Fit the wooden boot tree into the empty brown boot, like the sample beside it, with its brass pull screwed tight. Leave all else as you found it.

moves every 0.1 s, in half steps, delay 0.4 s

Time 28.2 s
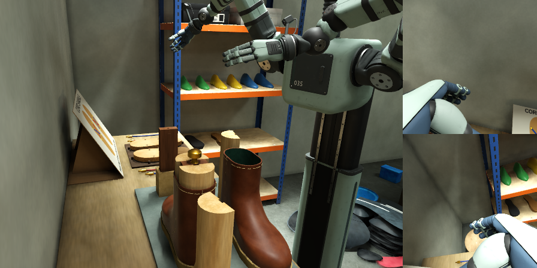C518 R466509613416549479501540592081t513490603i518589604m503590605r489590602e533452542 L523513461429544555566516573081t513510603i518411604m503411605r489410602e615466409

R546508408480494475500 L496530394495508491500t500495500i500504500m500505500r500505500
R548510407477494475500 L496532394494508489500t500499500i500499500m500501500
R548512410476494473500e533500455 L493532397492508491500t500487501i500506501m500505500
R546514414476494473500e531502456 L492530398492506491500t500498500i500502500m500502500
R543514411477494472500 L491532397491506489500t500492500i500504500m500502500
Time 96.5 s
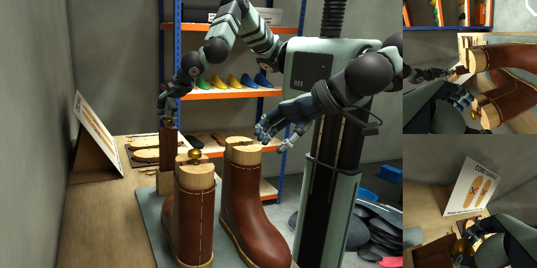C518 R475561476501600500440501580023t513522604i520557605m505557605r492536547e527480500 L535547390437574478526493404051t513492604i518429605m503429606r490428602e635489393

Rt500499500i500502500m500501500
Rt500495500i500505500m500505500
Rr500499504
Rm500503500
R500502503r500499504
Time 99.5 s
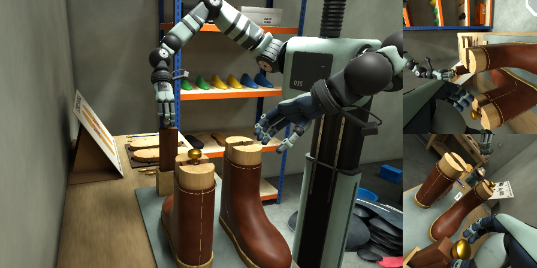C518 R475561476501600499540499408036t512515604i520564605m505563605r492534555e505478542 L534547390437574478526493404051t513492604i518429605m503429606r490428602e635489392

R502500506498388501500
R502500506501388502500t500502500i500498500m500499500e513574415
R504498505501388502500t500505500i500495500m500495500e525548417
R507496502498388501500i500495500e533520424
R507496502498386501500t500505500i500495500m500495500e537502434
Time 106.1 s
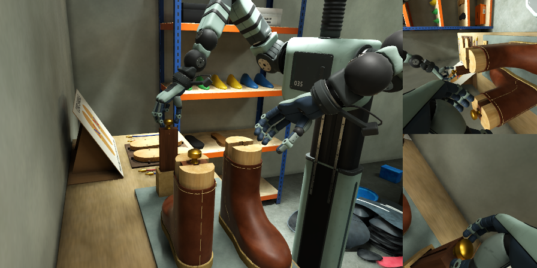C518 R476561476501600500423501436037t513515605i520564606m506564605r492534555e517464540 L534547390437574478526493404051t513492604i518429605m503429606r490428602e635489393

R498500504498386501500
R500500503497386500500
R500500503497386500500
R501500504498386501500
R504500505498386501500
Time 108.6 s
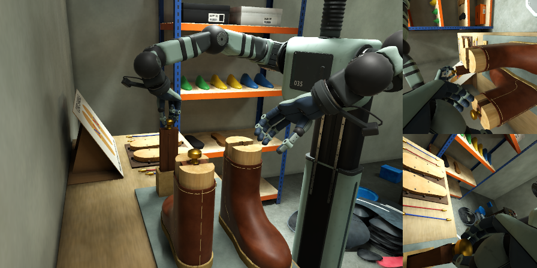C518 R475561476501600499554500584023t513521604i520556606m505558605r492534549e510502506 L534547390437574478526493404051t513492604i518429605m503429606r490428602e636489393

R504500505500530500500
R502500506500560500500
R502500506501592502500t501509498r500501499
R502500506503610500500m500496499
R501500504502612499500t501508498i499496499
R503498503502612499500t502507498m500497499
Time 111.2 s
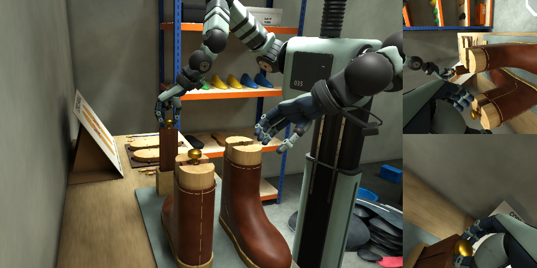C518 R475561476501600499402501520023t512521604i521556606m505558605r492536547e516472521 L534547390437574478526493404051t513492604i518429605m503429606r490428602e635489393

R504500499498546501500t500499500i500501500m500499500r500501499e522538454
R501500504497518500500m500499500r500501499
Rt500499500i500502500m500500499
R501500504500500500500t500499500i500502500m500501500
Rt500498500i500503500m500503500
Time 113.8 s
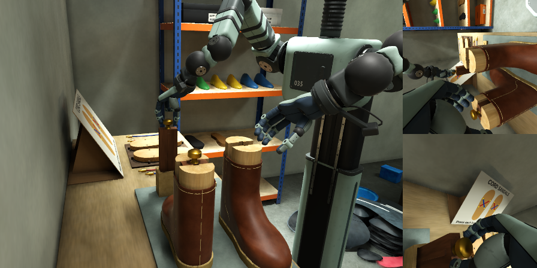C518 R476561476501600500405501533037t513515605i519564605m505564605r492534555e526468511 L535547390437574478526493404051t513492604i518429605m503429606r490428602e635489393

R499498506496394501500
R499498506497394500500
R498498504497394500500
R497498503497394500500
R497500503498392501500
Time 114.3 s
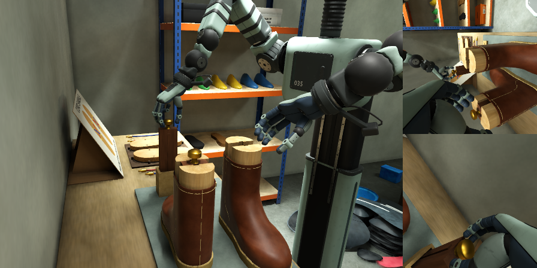C518 R476561476501600499420501441037t513515605i519564605m505564605r492534555e518463536 L534547390437574478526493404051t513492604i518429605m503429606r490428602e635489393

R500500503497392503500
R500500503496394501500
R500500503497394500500
R501500504498400501500
R503500503500436500500
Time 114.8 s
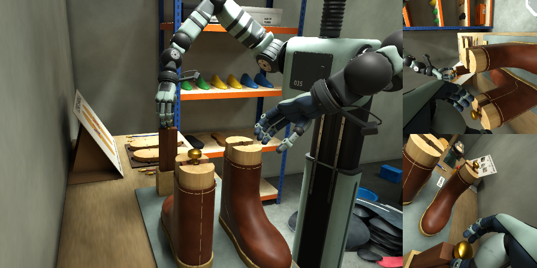C518 R476561476501600499504499400037t513515605i519564605m505564605r492534555e509472546 L534547390437574478526493404051t513492604i518429605m503429606r490428602e635489393

hold
R504498505
hold
hold
hold
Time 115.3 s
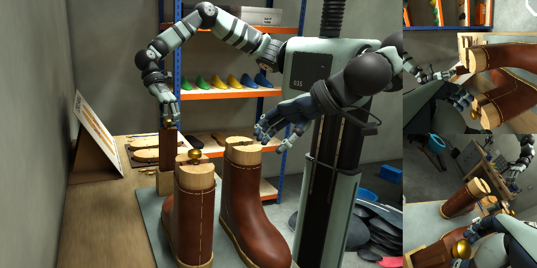C518 R475561476501600499565499424037t513515605i519564605m505564605r492534555e503483538 L534548390437574478526493404051t513492604i518429605m503429606r490428602e635489393

R499500498
R499500498
hold
hold
R501500504500500503500
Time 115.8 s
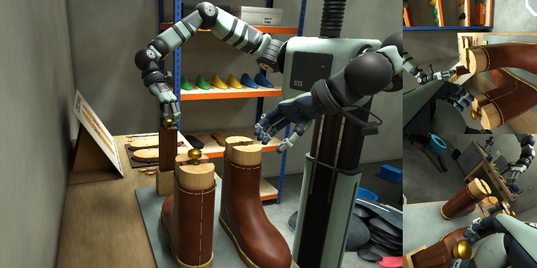C518 R475561476501600499565499424037t513515605i519564605m505564605r492534555e503483538 L534547390437574478526493404051t513492604i518429605m503429606r490428602e635489393

R497500505499498506500t500502500i500498500m500498500
R498500504t500505500i500495500m500495500
Rt500505500
Rt500505500i500495500m500495500
Rt500505500i500495500m500495500
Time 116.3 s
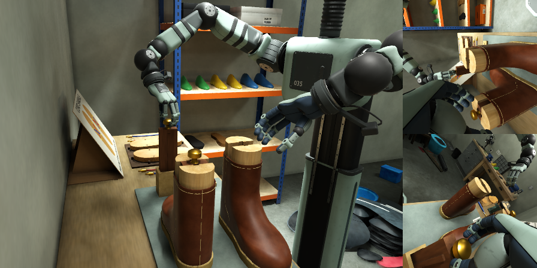C518 R475561476499600499565500424036t513515605i519563605m505564605r492534555e503483538 L534547390437574478526493404051t513492604i518429605m503429606r490428602e635489393

Rt499500500i500499500m500495500
Rm500495500
Rt500509498i500495499m500498499
Rt502523493i499488497m500493497r500500498
Rt503530489i498485496m500489495
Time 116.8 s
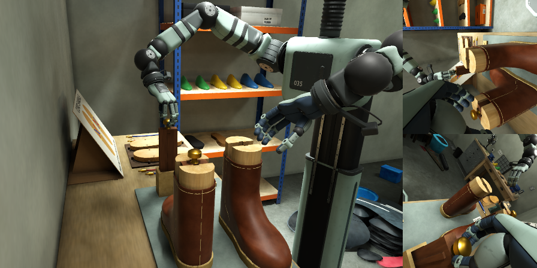C518 R475561476499600499566500425025t513520605i520558606m505557605r492534555e504483537 L534547390437574478526493404051t513492604i518429605m503429606r490428602e635489393

Rt503527490r500500497
Rt503527490i498484495m500488495
Rt503527489m500487494r500500498
Rt503528489i498483494r500500498
Rt503529488m499487494r500500498
Rt503530488r500500498
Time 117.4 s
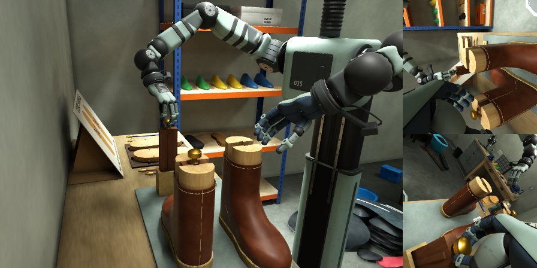C518 R475561476499600499566500425022t513522604i520557606m505555605r492534553e504483537 L534547390437574478526493404051t513492604i518429605m503429606r490428602e635489393

Rt504531487i497483494m499486494r500500498
Rr500500498
R503498503t505532486i497482494r500501498
hold
Rt505533485i498481493m499485493
Rr500501499
Rt505534484i497480493
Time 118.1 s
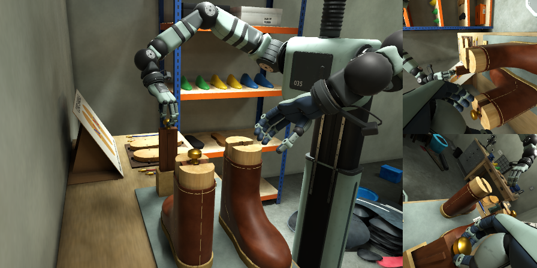C518 R475561476499600499566500424021t512522604i520557605m505555605r492534549e504483537 L534547390437574478526493404051t513492604i518429605m503429606r490428602e635489393

R503498503500518500500t505535484m500485493
R504498502500550500500t505535483i496479492
R504498502500580500500e517462540
R503498503500598500500
R501498504500582500500
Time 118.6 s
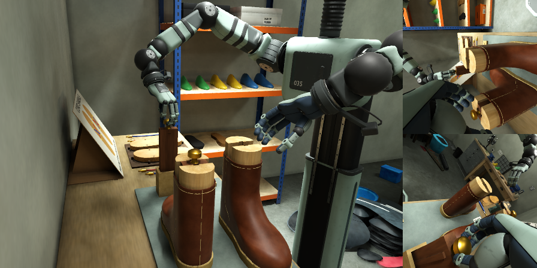C518 R475561476499600499565500424021t513523604i521557606m504554605r492536547e504482538 L534547390437574478526493404051t513492604i518429605m503429606r490428602e635489393

R501498504498542501500t512535483m501483492
hold
R498498501500502500500t516535483
hold
Rt517536482
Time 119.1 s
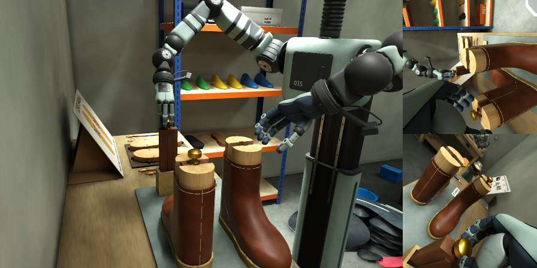C518 R475561477499600499504499400019t505524603i520555605m503555605r492536547e509473547 L535547391437574478526493404051t513492604i518429605m503429606r490428602e635489393

R501498502501508502500
R501498502501518502500t518536482
R501498502500532500500
R501498502500544500500
R501498502500540500500
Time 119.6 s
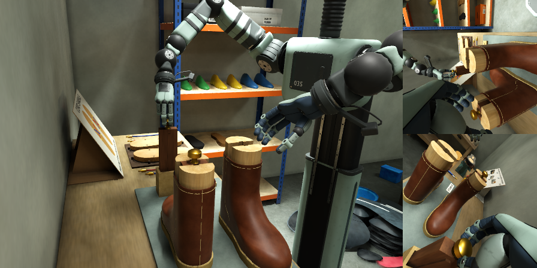C518 R475561476499600499502499400019t506523604i521555605m504555605r492536547e509472547 L534547390437574478526493404051t513492604i518429605m503429606r490428602e635489393

R504498502500522500500t518536481i496480491
Ri496477490m501491495
hold
Rt515534482i494475490m500492497
Rt507518494i493485496m499497499
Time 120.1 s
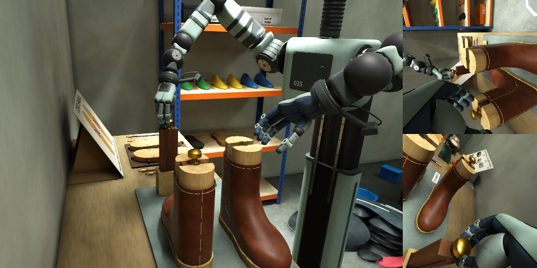C518 R474561476499600500474499404016t509525604i521557605m504549603r492536547e511469547 L534547390437574478526493404051t513492604i518429605m503429606r490428602e635489393

Rt498499500i498499500m500502501
Ri500499500m500503501
Rt499499500i500500499m500503501
Rt500499500m500503501
Ri500501500m500503500
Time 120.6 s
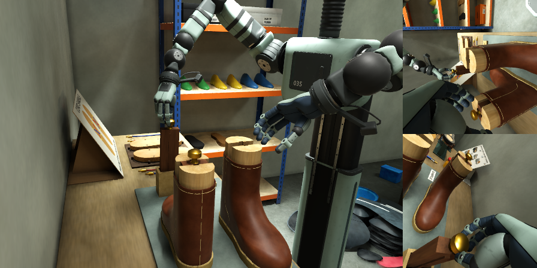C518 R474561477499600499472499404015t512526604i523559606m504547602r492536547e511469547 L534547391437574478526493404051t513492604i518429605m503429606r490428602e635489393

Rt501496500i500504500m500507500
Rt502491500i498508500m500513501r500499504
Rt503490500i497505500m501511502r500498505
Rt502495500i497502500r500498506
Rt501499500i498498500r500499505
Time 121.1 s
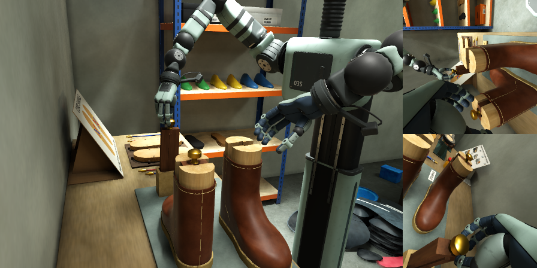C518 R475561476499600500473499404021t510522604i524560605m504551603r492536547e511469547 L534547390437574478526493404051t513492604i518429605m503429606r490428602e635489393

hold
hold
hold
R501498502498478501500
R501500502498450501500
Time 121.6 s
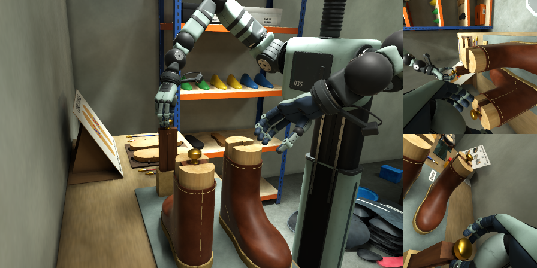C518 R475561476499600500473499404038t512514604i520564605m505563605r492533554e511469547 L534547390437574478526493404051t513492604i518429605m503429606r490428602e635489393

R500500503500424500500
R498500504500414500500
R500500503500440500500
R503500503500476500500
hold
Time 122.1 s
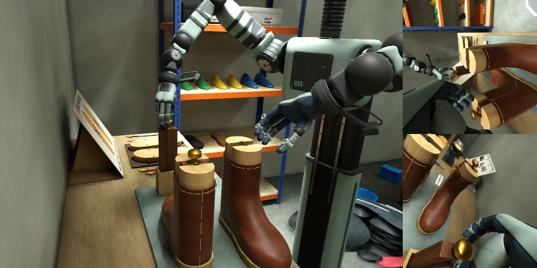C518 R475561476499600499496499400037t512514604i520564605m505563605r492534555e509473546 L535547390437574478526493404051t513492604i518429605m503429606r490428602e635489393

hold
hold
hold
R498500501
hold
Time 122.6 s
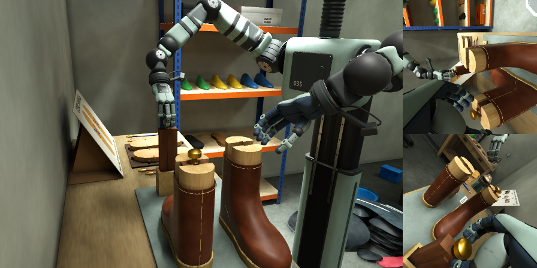C518 R475561476499600499531500405037t512514604i520564605m505563605r492534555e507476544 L534547390437574478526493404051t513492604i518429605m503429606r490428602e636489393

R501498502
hold
hold
hold
Rt500503500i500497500m500497500
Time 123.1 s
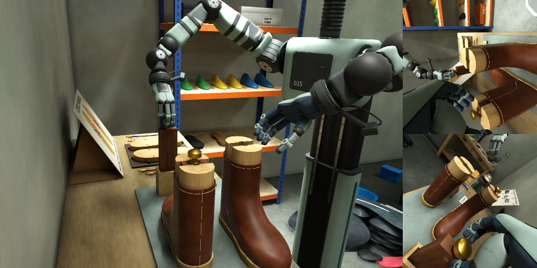C518 R475561476499600499531500405037t512514604i520564605m505563605r492534555e506476544 L534547390437574478526493404051t513492604i518429605m503429606r490428602e635489393

Rt500505500i500495500m500496500
Ri500495500m500496500
Rt500504500i500495500m500496500
Ri500495500m500496500
Rt500503500i500495500m500496500
Rt500498501i500501500m500496501
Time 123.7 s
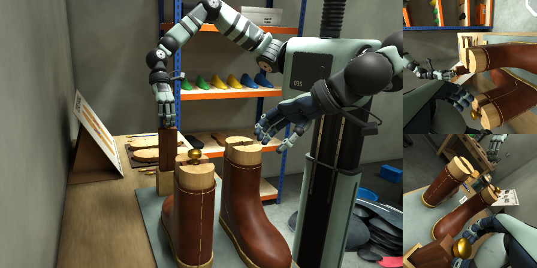C518 R475561476499600499531500405029t513518604i520559605m505559605r492534555e507476544 L534547390437574478526493404051t513492604i518429605m503429606r490428602e635489393

Rt501505499i499496499m500498499
Rt502521495i498490497m500493497r500501499
Rt503533487i498484494m499488493r500500497
Rt502526491i498486496m499489496
Rt503527490i498484495m499488495r500500498
Rr500500498
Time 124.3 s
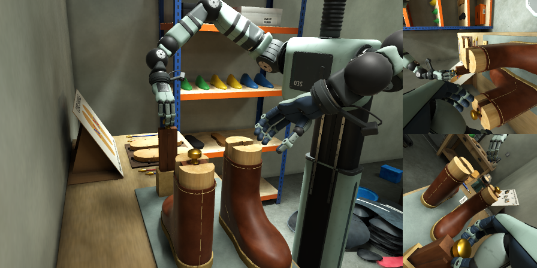C518 R475561476499600499531500405025t513518604i520556605m505555605r492534555e507476544 L534547390437574478526493404051t513492604i518429605m503429606r490428602e635489393

Rt503527489i498483494m500487494r500500498
Rt503528489r500500498
R501500502500508500500t503529488i498482493m500486494r500500498
R501500502500520500500t503530488r500500498
R501500502500538500500r500501498
R501500502500556500500t504531487
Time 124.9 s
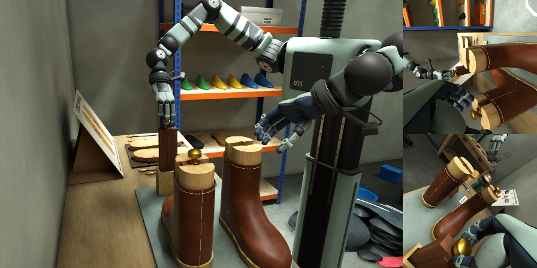C518 R475561476499600499531500405022t512521604i520556605m504555605r492534550e507476544 L534547390437574478526493404051t513492604i518429605m503429606r490428602e635489393

R500500503500552500500t506533485i495482493m501485493
R500498503500528500500t509535484i495481493m500484493r500501499
Rt511534484m500483492
Rt512535484
R500500503
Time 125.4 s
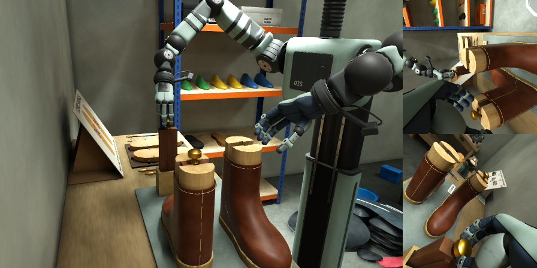C518 R475561476499600499500499400020t508522604i522554605m504554605r492535548e509473546 L535547390437574478526493404051t513492604i518429605m503429606r490428602e635489393

R501500502500508500500
R501500502500522500500t513535483i496480492e501496504
R501500502500540500500
R501500502500556500500
R500500503501552502500t517535483i497481492
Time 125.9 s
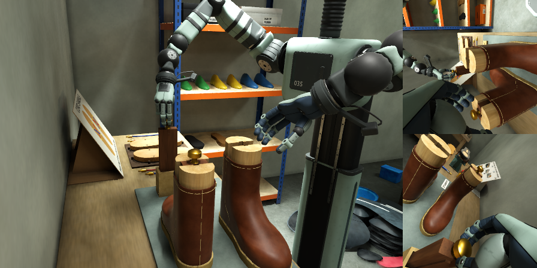C518 R475561476499600499493499400020t507522604i521554605m506554605r492536547e510471546 L534547390437574478526493404051t513492604i518429605m503429606r490428602e635489393

R500498503501528502500
R500498503500510500500t523536483i497483493
Rt524536482
hold
R501498504501510502500
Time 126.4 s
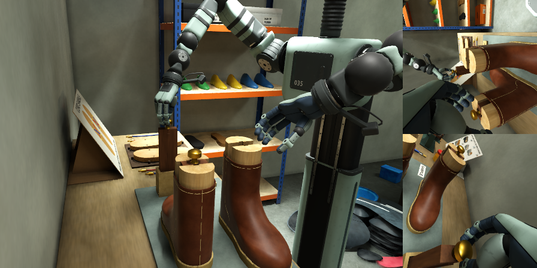C518 R475561476499600499457499410018t500523603i521551605m507554605r492536547e512468546 L535547390437574478526493404051t513492604i518429605m503429606r490428602e635489392

R500498503501526502500t525536482i496483492m498482491
R500498503500528500500t515519495i497491497m498490496
R504500502500516500500t493499500i500497500m500505502
Rt490495499i501498499m502512505
Rt492496499i501498499m501510503
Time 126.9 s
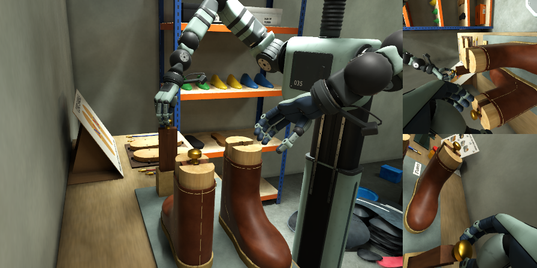C518 R474561476499600499450499413016t507524603i521554605m507550603r492536547e513467545 L534547390437574478526493404051t513492604i518429605m503429606r490428602e635489392

Rt497496500i501500500m500505501
Rt499497500i501501500
Rt500494500i500505500m500505500
Rt505493501i500509499m500508500r500499504
Rt508495502i499508500m499506501
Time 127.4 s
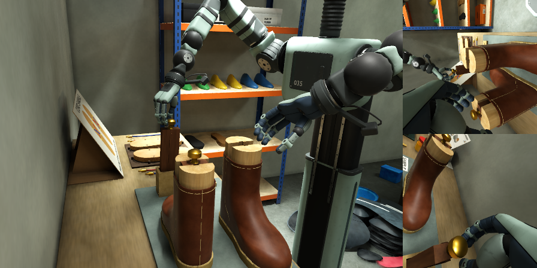C518 R475561476498600499444499417020t501522602i521554605m507555604r492536547e514466544 L534547390437574478526493404051t513492604i518429605m503429606r490428602e635489392

Rt509498502i499504501r500500505
Ri499501501r500499505
Rt504501500
hold
Rr500500501
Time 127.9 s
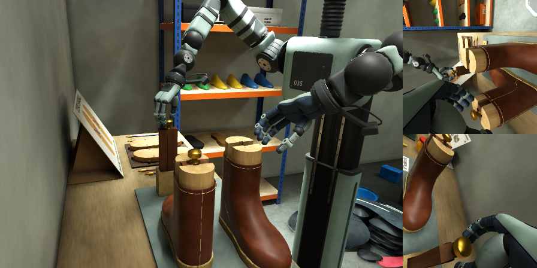C518 R475561476499600499444499417036t508515604i521563605m506563605r492535551e514466544 L534547390437574478526493404051t513492604i518429605m503429606r490428602e635489392

hold
R501498502
R502496499502500499500
R503494497t501503501i500495500m500496500
Rt501504501i500493500m500494500
Rt500505500m500494500
Rt500502499i500498499m500499499
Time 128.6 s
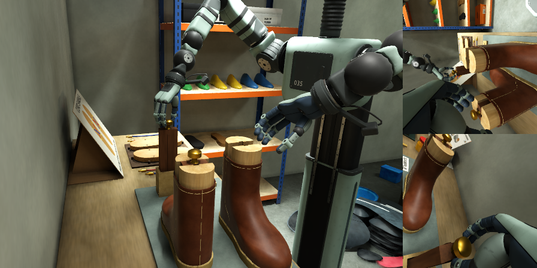C518 R475561476499600500444499417035t512516604i520563606m506563606r492534555e514466544 L534547390437574478526493404051t513492604i518429605m503429606r490428602e635489392

Rt501509498i499495499m500497499r500500499
Rt501516496i499492498m499494498r500500497
Rt502523493i498488496m499490496
Rt502525491i498486495m499489495
Rt502523492i498487496m500490496r500500498
Rt502521493i499488497m500491497r500500498
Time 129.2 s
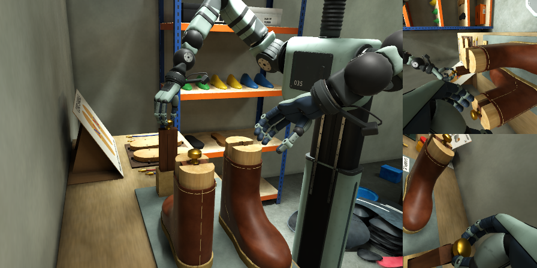C518 R475561476499600500444500417024t513521604i520557606m505557605r492534554e514466543 L534547390437574478526493404051t513492604i518429605m503429606r490428602e635489392

Rt502520494i499489497m500492497r500500498
Rt502517495i499490497r500500498
Rt501514496i499492498m500494498r500500498
R501488502t501510498i499494499m500496499r500501498
R501468502t501509498m500497499
R501438502t501508498r500501499
R503408503t501507498i499495498
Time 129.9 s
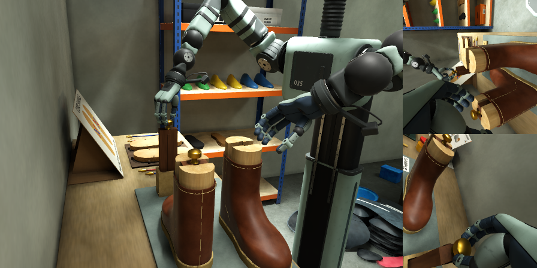C518 R475561476499600500444500417022t513522604i520556605m505556605r492534549e514466543 L534547390437574478526493404051t513492604i518429605m503429606r490428602e635489392

R504390502m500497499r499501499
R503386500r499501500
R509390492t501512497i499493498m500495498
R525396480t501519495i499490497m500493497
R539400468t502521494i499489497m500491497
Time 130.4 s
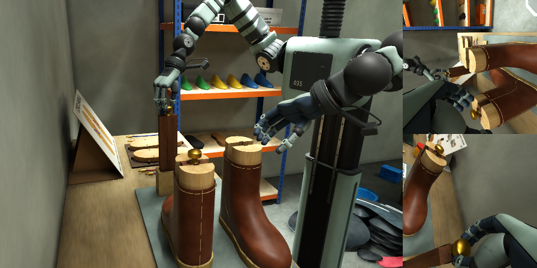C518 R475544476499600500444499417024t513520604i520556605m505556605r492535548e522458548 L534547390437574478526493404051t513492604i518429605m503429606r490428602e635489393

R548404461r500500499
R555410457t502519494m500492497
R559414455t502517495i498490497m500493497
R562418452t502514496i498492498m500494498
R565424450499498498500t501513497
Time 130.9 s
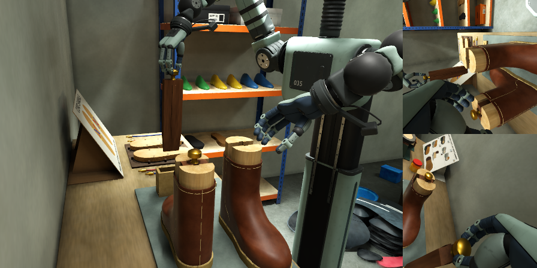C518 R482517469499600500444500417022t512522604i521556605m505556605r491536548e535450548 L534547390437574478526493404051t513492604i518429605m503429606r490428602e635489392

R569434446t501512497m500495498
R573442441t501511497i499493498
R577452437t501511498m500496499
R582464436t501510498
R582478436
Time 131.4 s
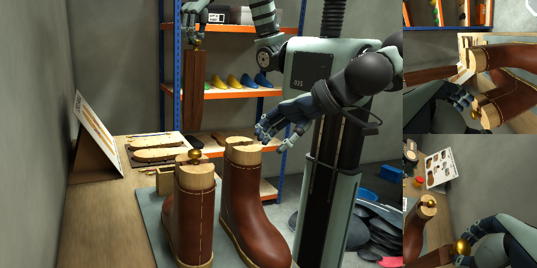C518 R499497456500600500445500417023t512521604i520556605m505556605r491536547e546446542 L534547390437574478526493404051t513492604i518429605m503429606r490428602e635489392

R580490437i499494499
R568500447t501510498
R549508465t501509498i499495499
R527514483t501508498m500497498
R510520497t501507499i499496499m500497499r500500501
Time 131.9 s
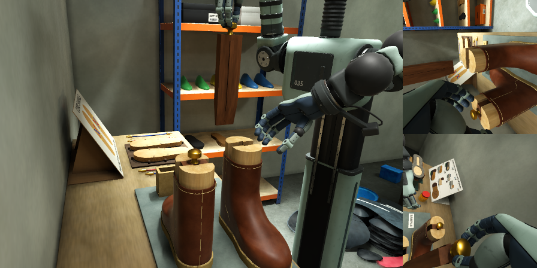C518 R520490438500600500445500417023t512521605i520556605m505556605r491536547e557445529 L535547390437574478526493404051t513492604i518429605m503429606r490428602e635489393

R503522503t501506499m500498499
R501518504t501507499
R501508504
hold
Rr500499501
